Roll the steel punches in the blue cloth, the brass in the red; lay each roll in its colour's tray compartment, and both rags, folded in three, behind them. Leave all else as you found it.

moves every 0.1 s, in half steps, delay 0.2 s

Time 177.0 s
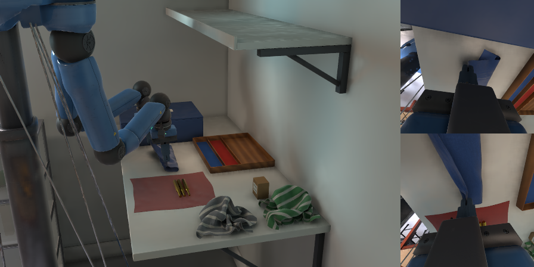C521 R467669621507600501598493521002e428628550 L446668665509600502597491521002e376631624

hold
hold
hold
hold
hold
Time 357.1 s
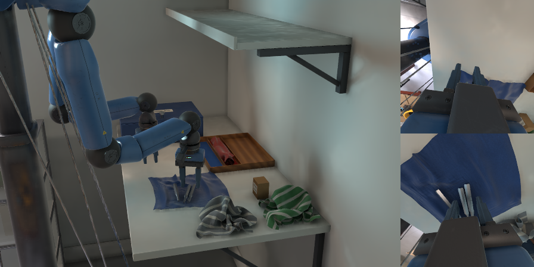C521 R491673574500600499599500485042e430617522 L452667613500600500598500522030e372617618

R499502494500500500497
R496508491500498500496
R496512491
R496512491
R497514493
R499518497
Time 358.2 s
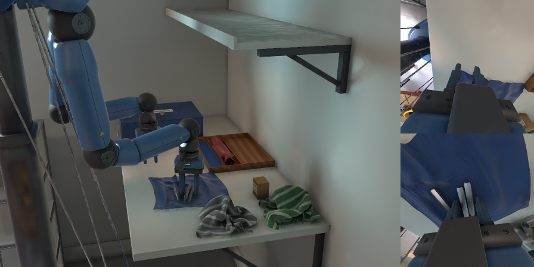C521 R490679571500600500599500486038e428618521 L452667613500600500598500522030e372617618

R500500500500500500490
hold
hold
hold
R500498500500500500488
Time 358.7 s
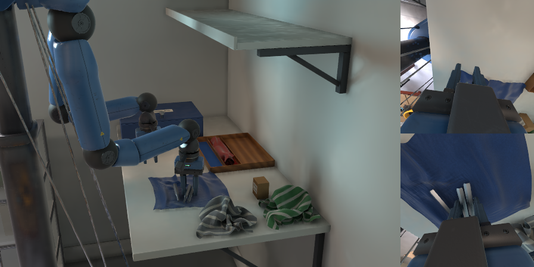C521 R490679571500600499599500486029e428618521 L452667613500600500598500522030e372617618

hold
hold
hold
hold
hold
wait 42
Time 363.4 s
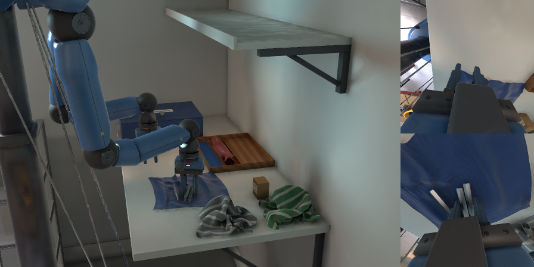C521 R490679571500600499599500486028e428618521 L452667613500600500598500522030e372617618

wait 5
R500496500
R500494500
R500492500
R499492502
hold
R500496500
hold
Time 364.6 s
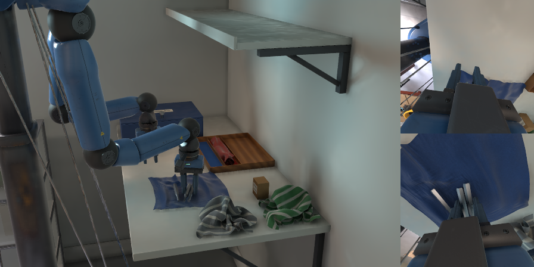C521 R490678571500600499599500486028e428618521 L452667613500600500598500522030e372617618

hold
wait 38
R498496503500496500500
R496494507500490500500
R495494508500486500500
R492496509500486500500
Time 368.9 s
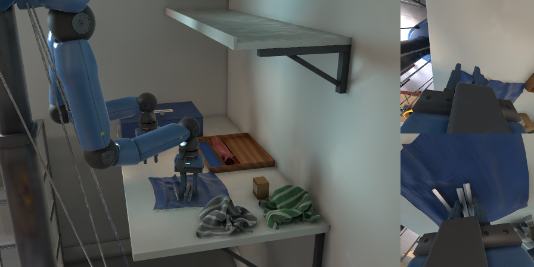C521 R489677572500600499599500489028e428618521 L452667613500600500598500522030e372617618

R491498511500484500500
R493498512500482500500
R493498512502482501500
R493498512502482501500
R494498510500484500500
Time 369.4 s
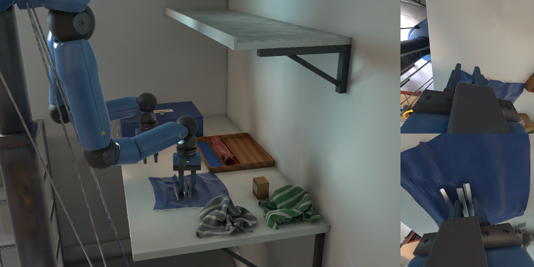C521 R487677575499600500600501507028e428618521 L452667613500600500598500522030e372617618

R495498508500486500500
R495498508500488500500
R496498507500492500500
R498500503
R500502500
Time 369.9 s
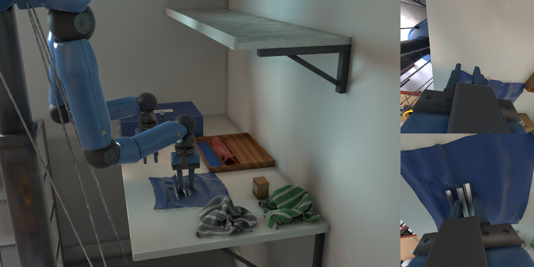C521 R486677578499600500598501518028e429618522 L452667613500600500598500522030e372617618

R500504500
R500506500
R500506500
hold
R500500500
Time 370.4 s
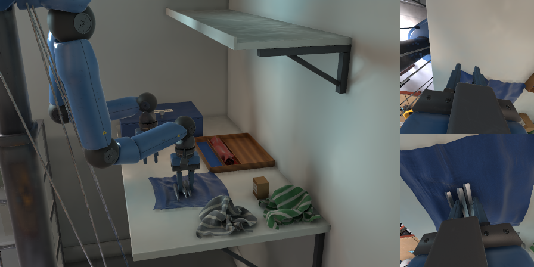C521 R486679578499600500598501517028e429617522 L452667613500600500598500522030e372617618

R500500500500498500510
R503500499500498500504
hold
R500498500
hold
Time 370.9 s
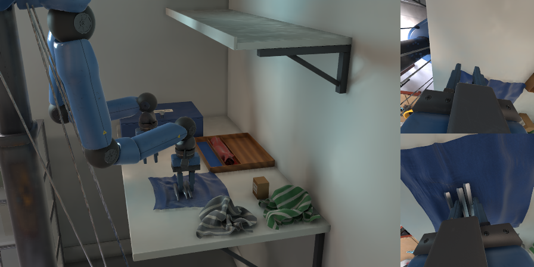C521 R487679578499600500598501518029e429617522 L452667613500600500598500522030e372617618

hold
hold
hold
R498498499
R498494499
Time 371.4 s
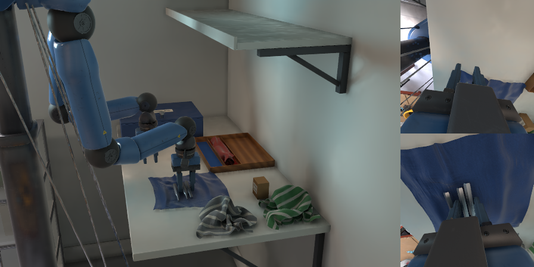C521 R486679578499600500598501518032e429617522 L452667613500600500598500522030e372617618

R500490500
R500486500
R500482500
R500484500
R500488500500500500510
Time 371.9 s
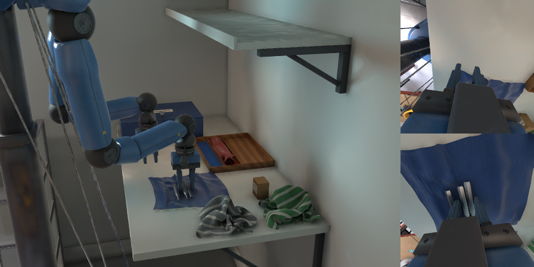C521 R486676577499600500598501518032e429617522 L452667613500600500598500522030e372617618

R497494501
R494498499500500500521
R489500498
R486500496500500500511
R488500497
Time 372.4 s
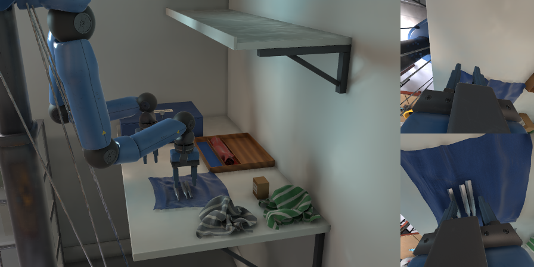C521 R485674577500600500598500518060e428618521 L452667613500600500598500522030e372617618

R489500498
R494500499
hold
hold
R500508496
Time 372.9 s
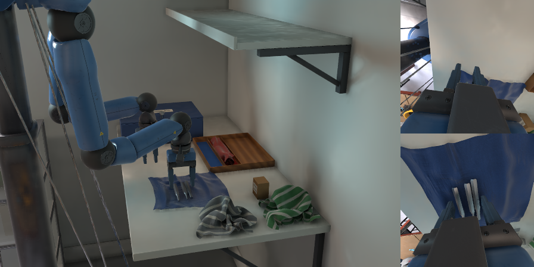C521 R483674577500600500598500518063e427618520 L452667613500600500598500522030e372617618

R500516493
R500518496
R501514498
R500510500
R500506500
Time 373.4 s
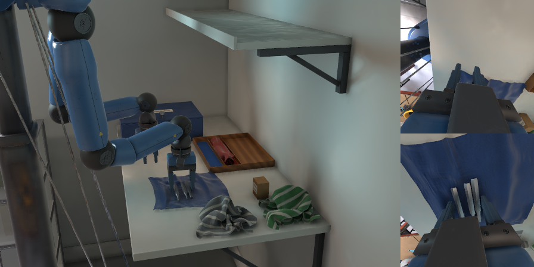C521 R483678576499600500598501518063e426618520 L452667613500600500598500522030e372617618

hold
hold
R500500500500502500496
R502500501
R502500501500500500492
R503498499
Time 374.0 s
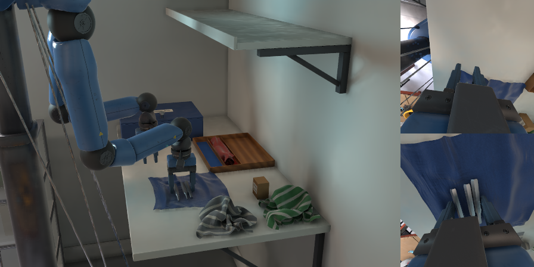C521 R483679576499600500598501517059e426618520 L452667613500600500598500522030e372617618

R504498500500500500496
R504498500
R504498500500500500496
R504498500
R503498502500500500496
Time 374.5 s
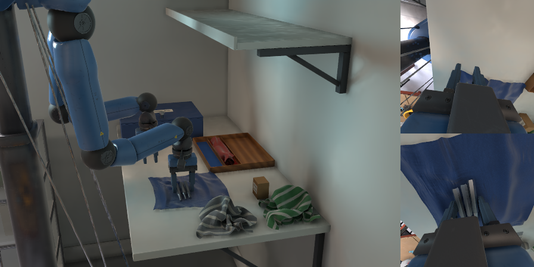C521 R484679576499600500598501518047e427618520 L452667613500600500598500522030e372617618

R502498501
R502498501
R502498501
R502498501
hold
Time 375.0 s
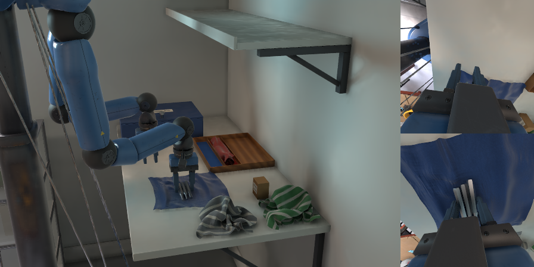C521 R485678576499600500598501518044e427618521 L452667613500600500598500522030e372617618

R500498500500500500506
hold
R500496500
R500490500
R498484499
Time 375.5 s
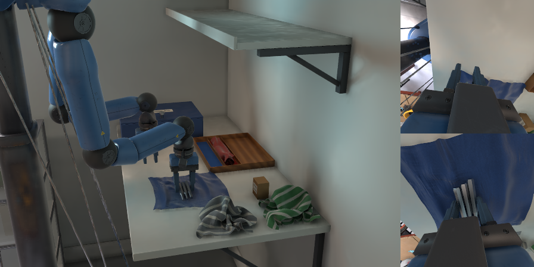C521 R485678576499600500598501518050e428618521 L452667613500600500598500522030e372617618

R498478499
R500476500
R500484500
hold
hold
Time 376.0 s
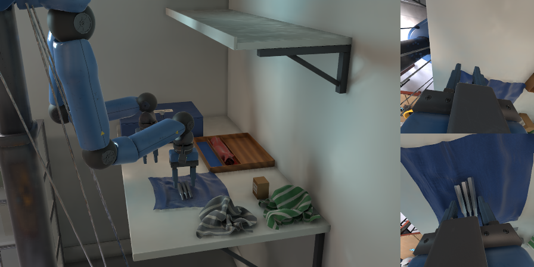C521 R485673576500600500598500518050e428618521 L452667613500600500598500522030e372617618

hold
R491496487500502500496 L501502491
R480494471500504500492 L504504482
R474492458500506500500 L507506474
R470490450500508500493 L507506469
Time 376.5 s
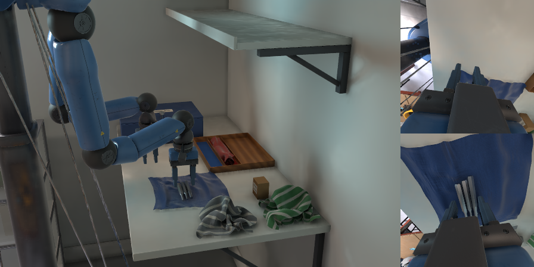C521 R483672573499600500599501516046e425618518 L452668611500600500598500522030e373617619

R466490448500510500500 L509508468
R466490448500510500496 L509508468
R468492449500508500500 L509508468
R470492453498508499496 L509506470
R476494464498506499500 L507506478
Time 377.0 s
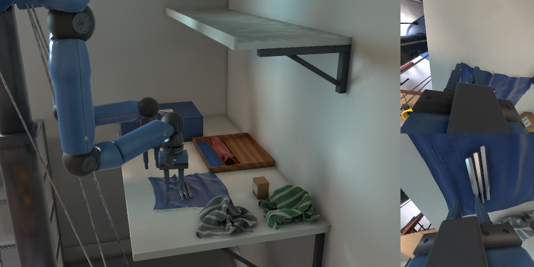C521 R474670559500600500600500508035e413618508 L455670602500600500598500522030e377617620

R482494472500506500500 L504504482
R489496484
hold
hold
hold
